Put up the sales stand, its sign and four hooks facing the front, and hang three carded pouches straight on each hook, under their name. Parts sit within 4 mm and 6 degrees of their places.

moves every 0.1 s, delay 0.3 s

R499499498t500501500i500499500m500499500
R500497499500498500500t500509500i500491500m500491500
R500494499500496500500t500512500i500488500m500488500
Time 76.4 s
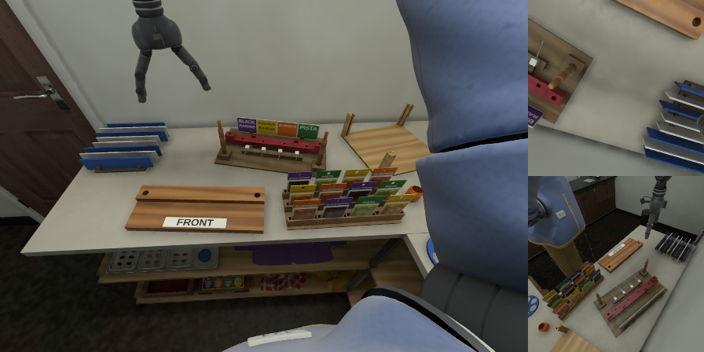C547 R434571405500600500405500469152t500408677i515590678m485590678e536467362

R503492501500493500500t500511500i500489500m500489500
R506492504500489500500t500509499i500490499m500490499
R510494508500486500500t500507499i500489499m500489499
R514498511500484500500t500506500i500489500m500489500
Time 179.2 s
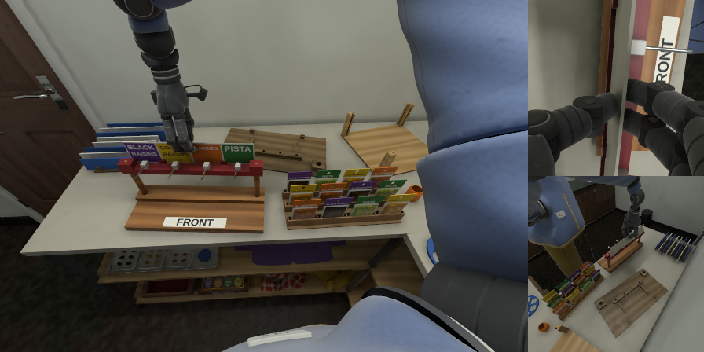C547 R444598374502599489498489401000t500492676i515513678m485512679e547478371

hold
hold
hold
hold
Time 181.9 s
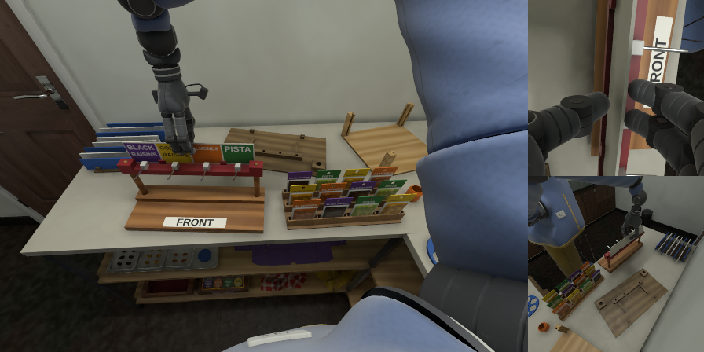C547 R444598373502599484498484401016t500481676i515520678m485519678e547480372

R499488499t500499500
R499481498
R499476498
R499476498e500487492
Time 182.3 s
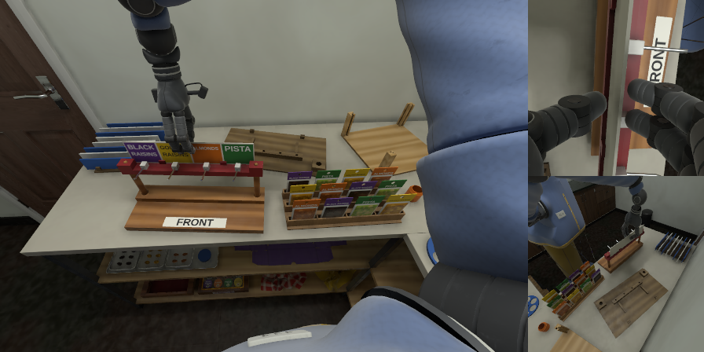C547 R444597373502599484498484401017t500480676i515519678m485520678e547479371

R500481499
R499488499
R499495499
hold
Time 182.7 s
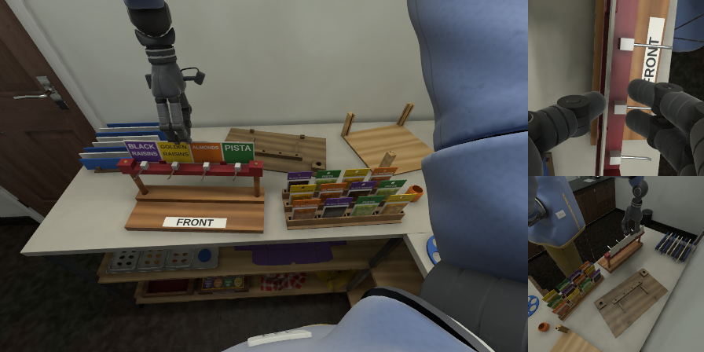C547 R444587373502599484499484401018t500479676i515519678m485520678e548474368

hold
hold
hold
B498505495
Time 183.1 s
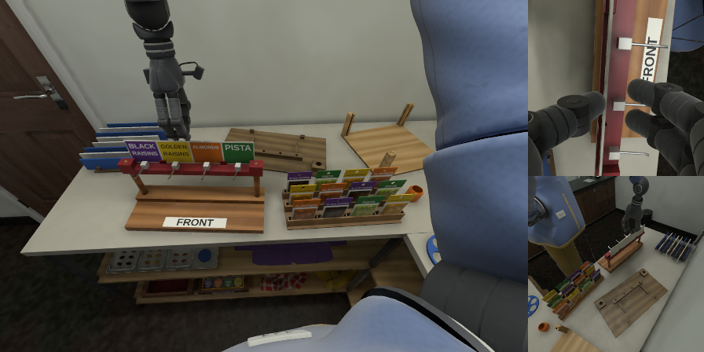C547 R444585373502599484498484401018t500479676i515519678m485520678e548473367

B495512487
B493521478
B490530470
B487538462
B485545456
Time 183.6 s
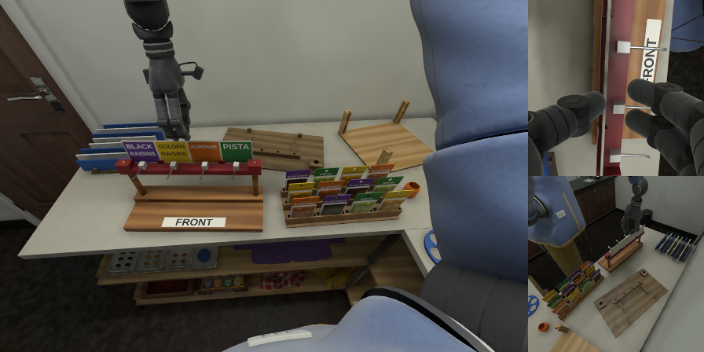C547 R444586373502599484498484401018t500479676i515519678m485520678e547473368

B484551449
B482556443
B481561439
B480564436
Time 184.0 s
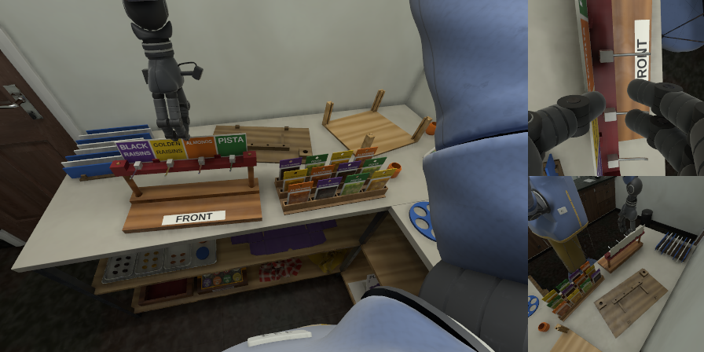C547 R444585373502599484499484401018t500479676i515519678m485520678e547472370

B480564435
B480564435
B480564436
B481562438
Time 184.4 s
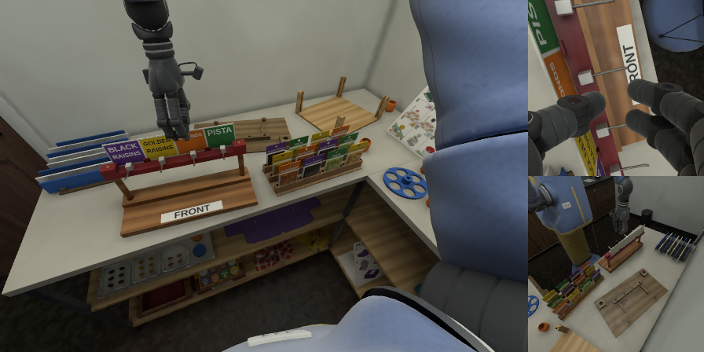C547 R444585373502599484498484401018t500479676i515519678m485520678e547473371

B482559441
B483553447
B484548452
B486541459
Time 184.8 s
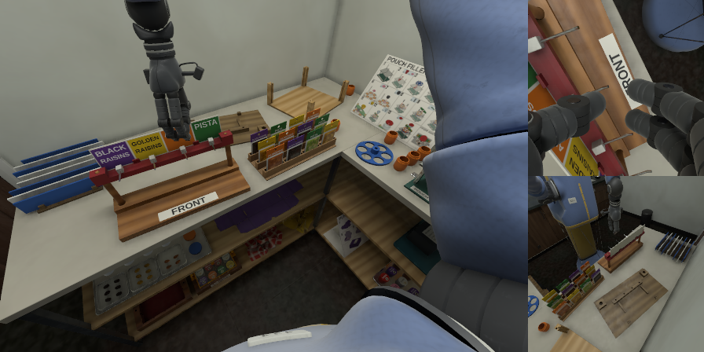C547 R444585374502599484498484401018t500479676i515519678m485520678e547473371

B489534466
B492525475
B494516484
B497507493
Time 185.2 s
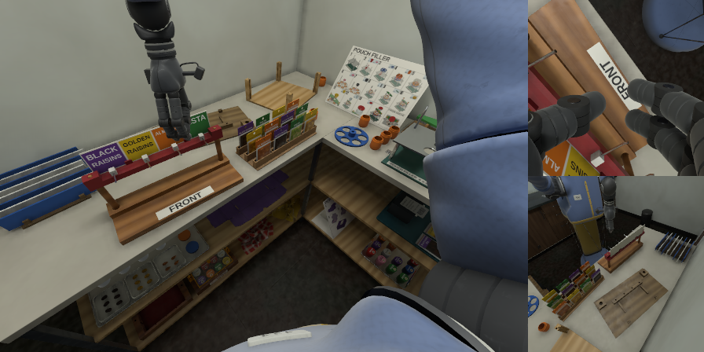C547 R445585374502599484498484401018t500479676i515519678m485520678e549473370

hold
hold
hold
hold
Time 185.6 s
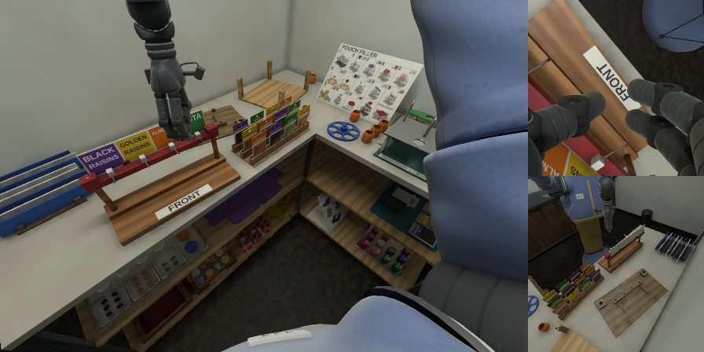C547 R445585374502599484498484401018t500479676i515519678m485520678e549473368

R499494498501498500500t500502500i500498500m500498500
R502491501501495499500t500502499i500498499m500497499
R507489506502492499500t500502500i500498500m500498500
R511490511503489499500t500503499i500497499m500497499
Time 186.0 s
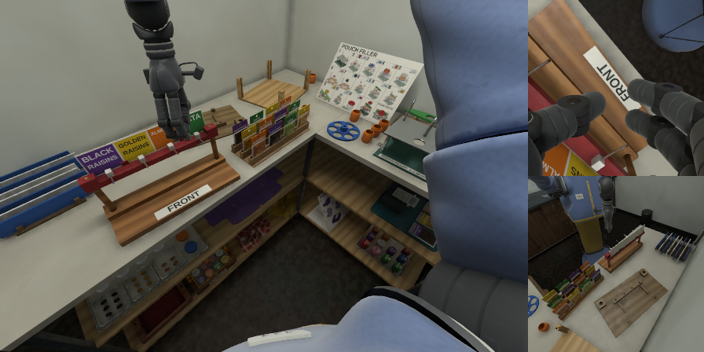C547 R444585373502599484499484401018t500479676i515519678m485520678e548473367

R517495516503488498500t500499500i500501500m500501500
R522501520503488498500t500499500i500501500m500501500
R526509525504487498500t500499501i500501501m500501501e507495497
R530515529504487498500e508498498
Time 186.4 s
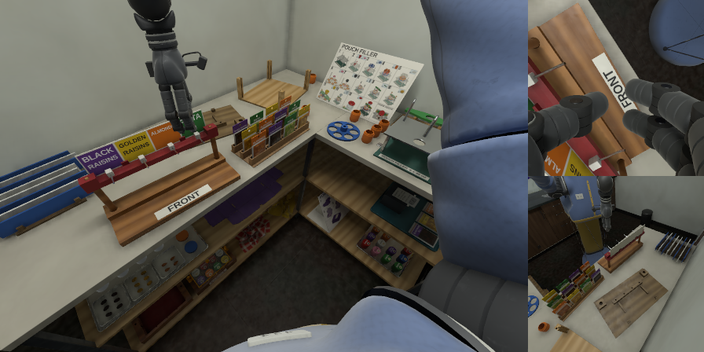C547 R449581378505599488512487402012t500482676i515517678m485517678e549468364

R531519528504487498500m500499500
R530523528504488498500
R529525527504488498500
R529526527504488498500
